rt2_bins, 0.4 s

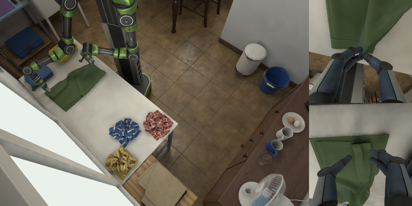R 556 -364 324, 4 9 -99, -28 -96 -10, 41, tips 0 -29 146, 12 29 147, -12 28 147. L 205 -152 347, 2 5 -100, -24 -97 -5, 0, tips 0 8 146, 12 -4 148, -12 -3 147. Base. Camera 1007 777 1827, -38 -17 -91, -34 94 -3

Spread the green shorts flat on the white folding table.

0 130 140 123 96 138 127 173 128 128 128 128 128 128 128 128 128 130 144 137 122 129 126 255 128 128 128 128 128 128 128 128 128 128 128 128
